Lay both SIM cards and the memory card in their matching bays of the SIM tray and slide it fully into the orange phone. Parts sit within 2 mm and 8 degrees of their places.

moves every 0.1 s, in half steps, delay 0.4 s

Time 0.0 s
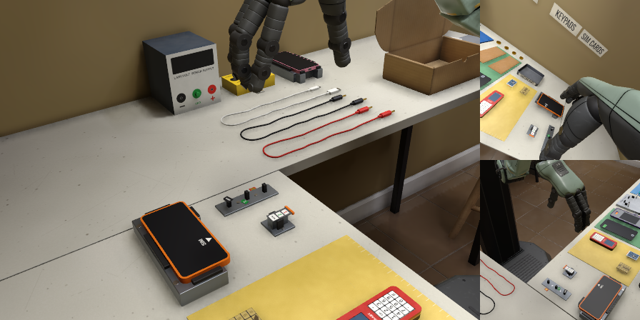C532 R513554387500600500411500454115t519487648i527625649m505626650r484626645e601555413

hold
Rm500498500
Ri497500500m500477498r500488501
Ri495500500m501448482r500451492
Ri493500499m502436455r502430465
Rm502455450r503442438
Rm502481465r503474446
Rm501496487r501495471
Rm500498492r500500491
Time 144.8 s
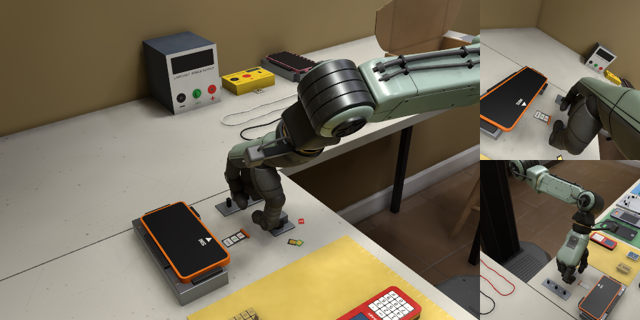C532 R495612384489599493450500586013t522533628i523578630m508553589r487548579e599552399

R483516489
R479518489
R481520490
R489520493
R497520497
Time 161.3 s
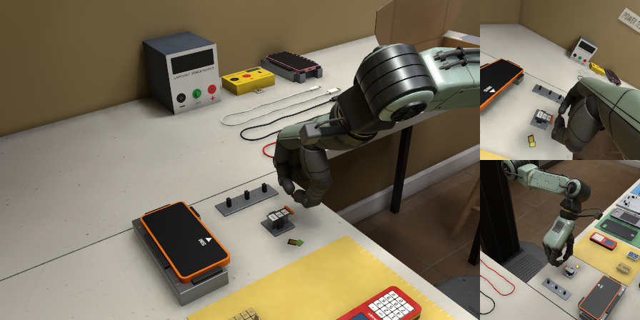C532 R512609390485599495457498590000t522542629i524568630m508552586r487548577e614559405

hold
R500502500
R500504500
hold
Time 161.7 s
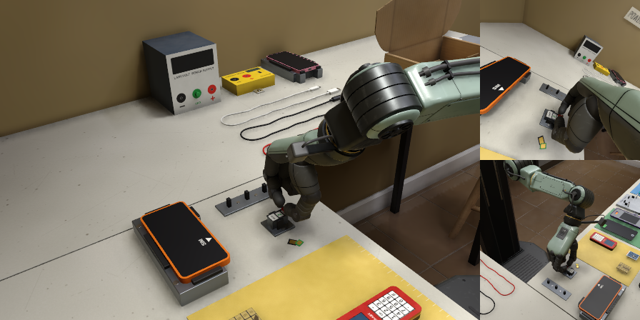C532 R509613389486599495457498590000t522542629i524568630m508552586r487548577e611558404

R501502502
hold
R500500500
hold
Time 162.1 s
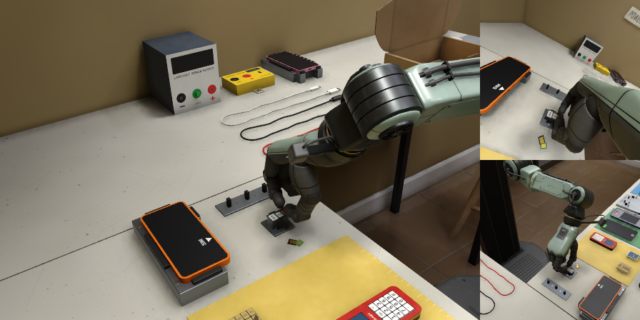C532 R509613389485599495457498590000t522542629i524568630m508552586r487548577e611558404

Rt500501500i500499500
Rt500499500i500501500
hold
Rt500498500i500502500
Ri499504500m500500502r500500501
Rr500500502
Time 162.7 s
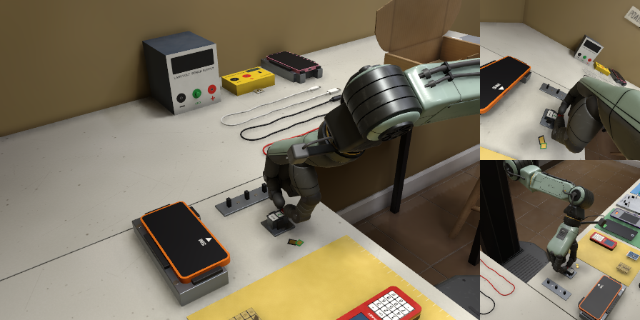C532 R509614389485599495457498590000t522542629i524568631m508552586r487548577e611558404

Rm500500503r500500503
hold
hold
R498492505506500500500
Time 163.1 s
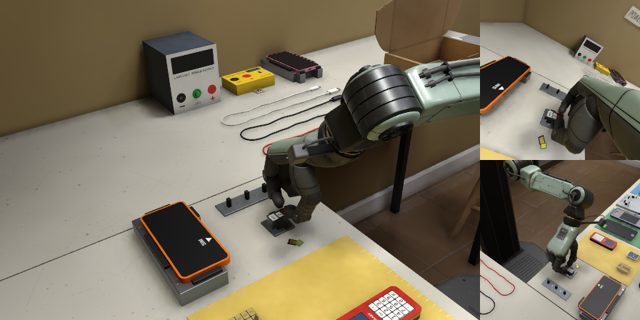C532 R509614389485599495457498590003t522540629i524571630m508552587r487548577e611558404

R495486510513500501500
R490486514522502502500
R486490520531504503500
R484492521536506504500
R487492522534506505500
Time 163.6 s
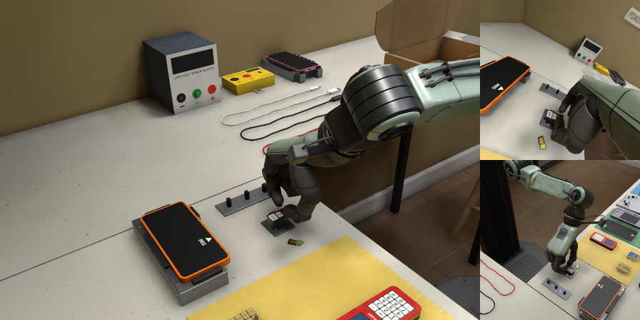C532 R509614389485599495457498590004t522540629i524573631m508552589r487548580e611558404

R486494520531504503500
R489500517529502502500
R493508511
R497512503504500500500
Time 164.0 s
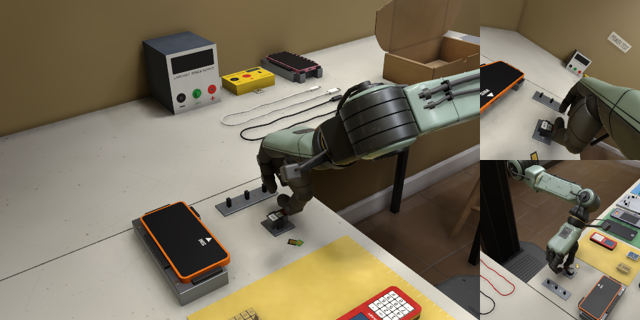C532 R506611394484597518459477588004t522540629i524573631m508552589r487548580e607556400

R497508499
R497502497
R495502498
R495502498
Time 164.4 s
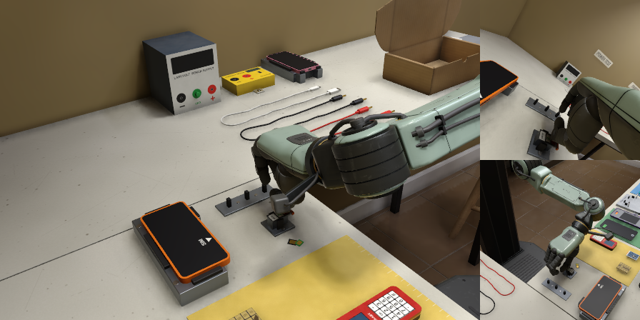C532 R503610399483592537461460583004t522540629i524573631m508552589r487548580e602553396

R495502498t501500500
R497502497
R500502494
R502502493
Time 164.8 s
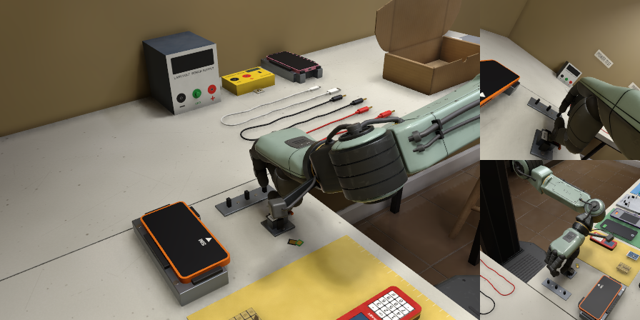C532 R503611398483591537461459583003t522540629i524573631m508552589r487548580e601552395

R499502498
R496502506
R495502508
R495502508t500499501
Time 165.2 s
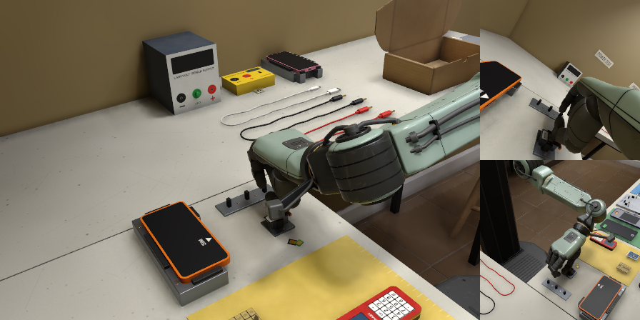C532 R502611397483591537461460583002t522541628i524573631m508552589r487548580e600552395

R496502501
R500502496
R504502492
R505502492t500498500
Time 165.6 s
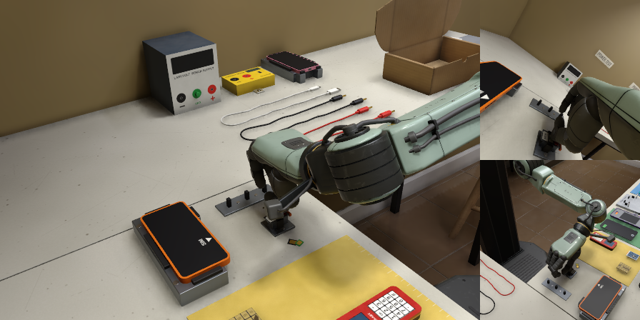C532 R502611398483591537461460583003t522541628i524573631m508552589r487548580e600552395

R501502497
R497502503
R497498503
R498494501t501499500
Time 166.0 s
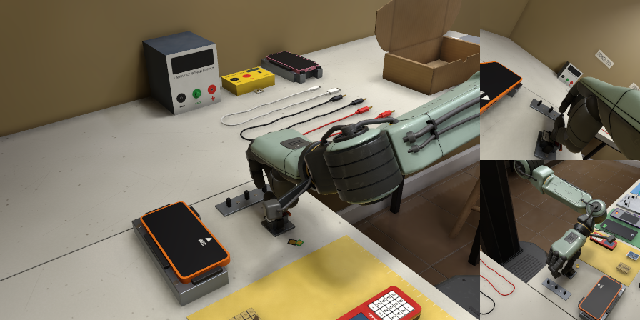C532 R501611398483591537461460583002t522541629i524573631m508552589r487548580e600552395

Rt501500500
Rt500501500
hold
hold
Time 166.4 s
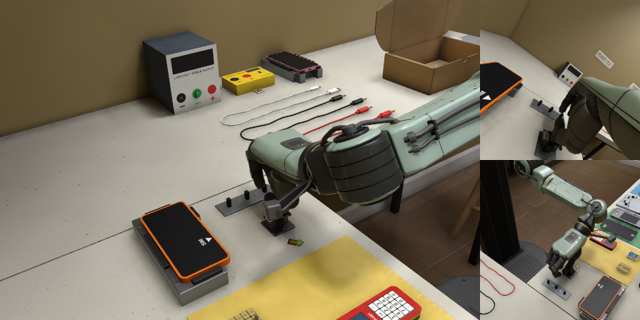C532 R501611397483591537461460583004t522540629i524573631m508552589r487548580e599552395

R500494500
R501488497500496500500
R502492493500484500500
R505498490500472500500
R506500487500466500500
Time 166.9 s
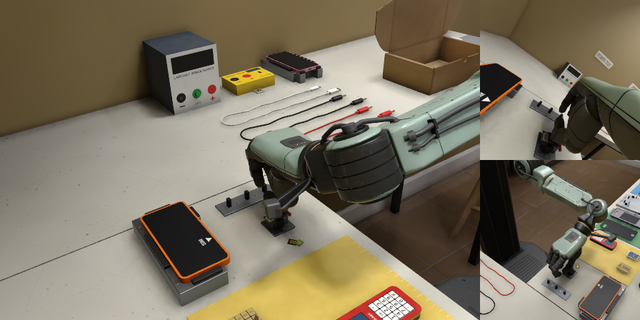C532 R501610397483591537461459583004t522540629i524573631m508552589r487548580e599552394

R505498485500466500500
R505500485500466500500
R505502485499464503500
R505500485499464503500
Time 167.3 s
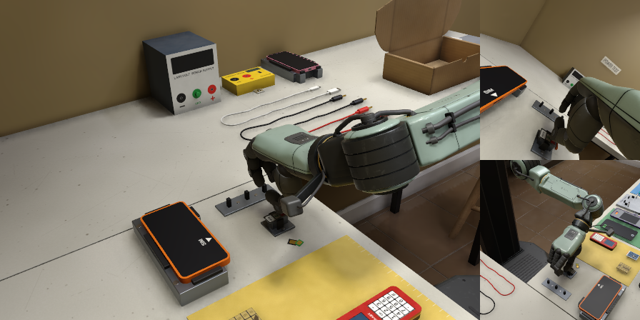C532 R501609396479591535452459578004t522540629i524573631m508552589r487548580e605554397

R506500487500466500500
R504500488500466500500
R504500488498464501500
R503500486498464501500
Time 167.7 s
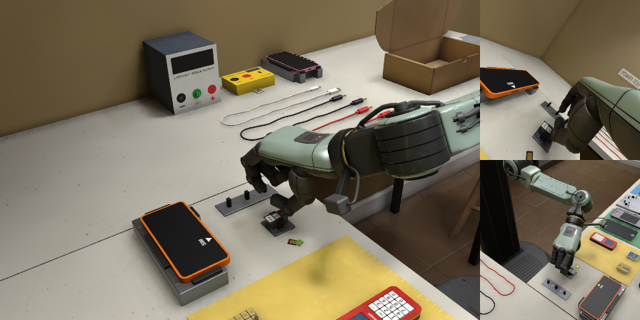C532 R502609392470591527431459560004t522540629i524573631m508552589r487548580e616559404

R503500486499466503500
R504500488501466502500
R504502488500466500500
R503500486498466501500
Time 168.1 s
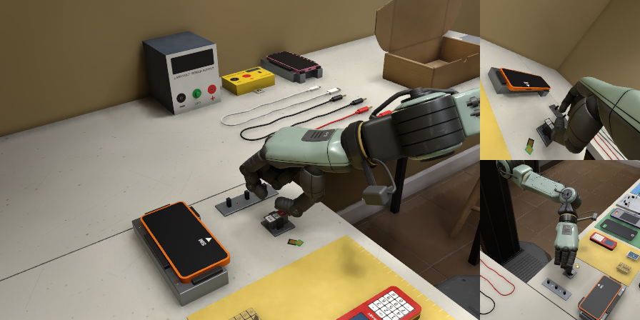C532 R503609388464592518417460539004t522540629i524573631m508552589r487548580e625561410

R503500486498466501500
R504500488500464500500
R504500488500466500500
R502498489498468501500
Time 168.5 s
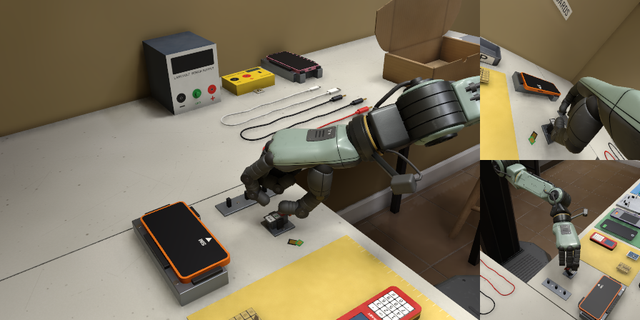C532 R503609385461591509411460519003t522540629i524573631m508552589r487548580e632562414

R502500489497470499500
R502502489499470498500
R502500489500470500500
R502500489500472500500
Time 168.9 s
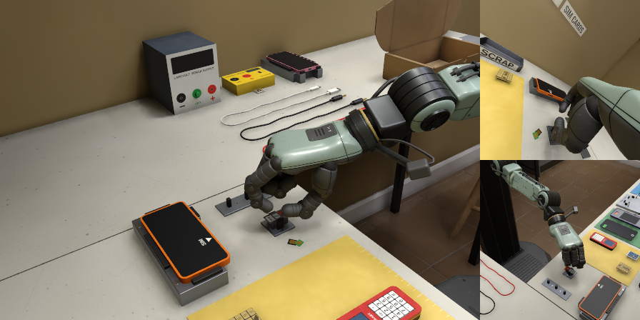C532 R504609381460591497409459492003t522540629i524573631m508552589r487548580e636562416

R500500489500474500500
R499498492498478501500
R500500496498488501500
hold
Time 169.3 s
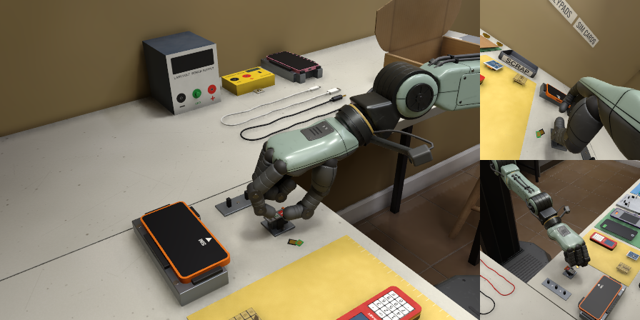C532 R504609378462592488413460472003t522540629i524573631m508552589r487548580e635562417

R502500499
hold
hold
hold
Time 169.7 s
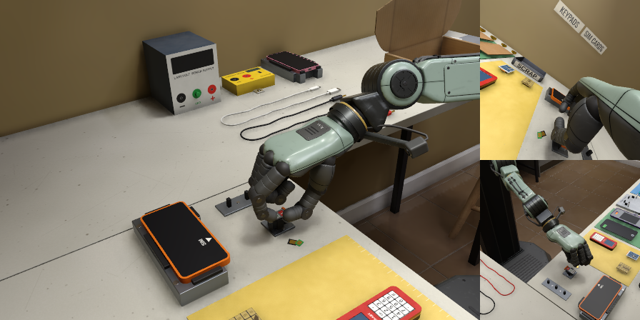C532 R504609377463591483417459461003t522540629i524573631m508552589r487548580e633562417

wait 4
R499502498
R495508487
R494514477
R492518473
R491520476
R494520485
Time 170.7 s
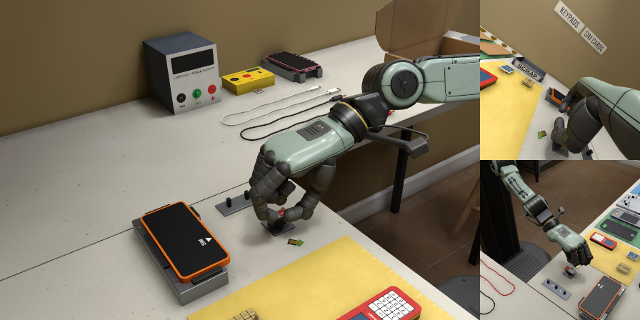C532 R505608377463591483417459461003t522540629i524573631m508552589r487548580e633562417

R498520494
R501518497
R500512500
R500506500
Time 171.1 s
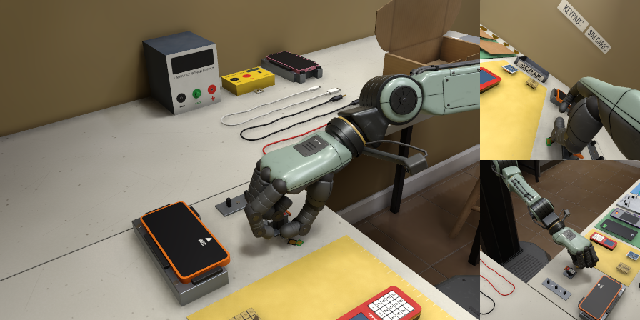C532 R503612371463591483417459461003t522540629i524573631m508552589r487548580e630562416

hold
hold
hold
R505502502
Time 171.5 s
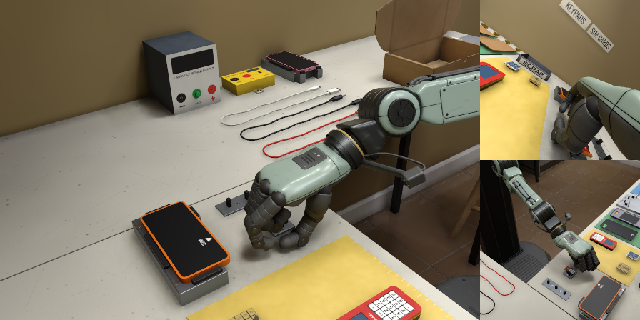C532 R502616370463591483417459462003t522541629i524573631m508552589r487548580e629562415

R510502505
R513502506
R513502506t500499501
R511502507
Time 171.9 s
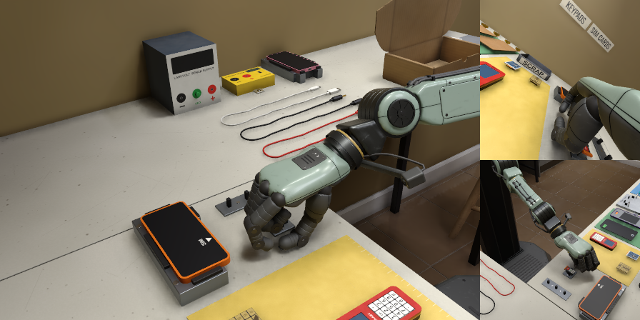C532 R502616370463591483417459461003t522541628i524573631m508552589r487548580e629562415

R510500509t500498501
R510500511
R509500514t500498500
R509502514
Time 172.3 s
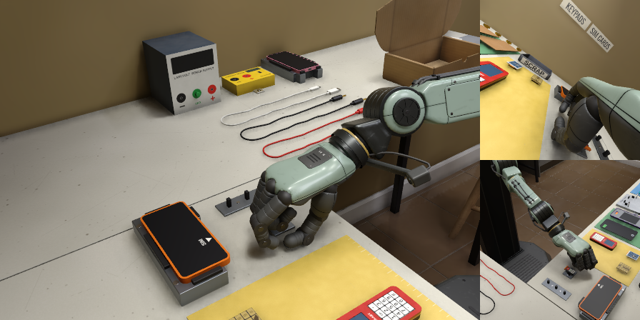C532 R505616371463591483417459461003t522541628i524573631m508552589r487548580e632562416

R509502512
R509500512
R507500512
R509502512
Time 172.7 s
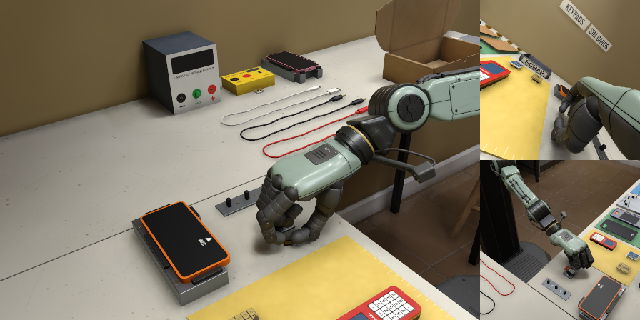C532 R507616374463591483417459461003t522540629i524573631m508552589r487548580e634562417

R509502514
R509500512
R505496509
R497486503
